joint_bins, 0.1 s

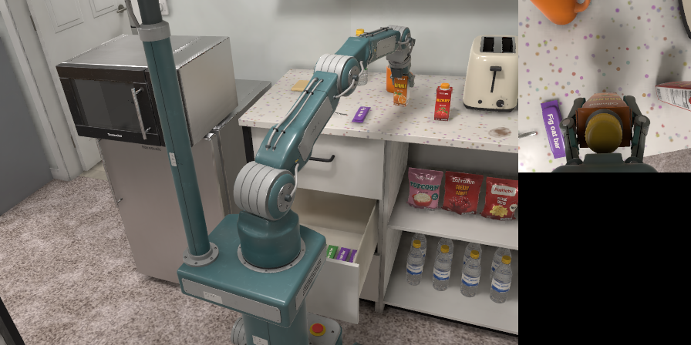R joints 11 58 39 2 56 -5, 789 -137 989, 46 -5 -88, -11 -99 0, 45. Camera -751 -443 1586, 74 43 -51, 45 -89 -10

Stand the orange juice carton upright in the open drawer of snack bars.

128 126 130 128 128 128 148
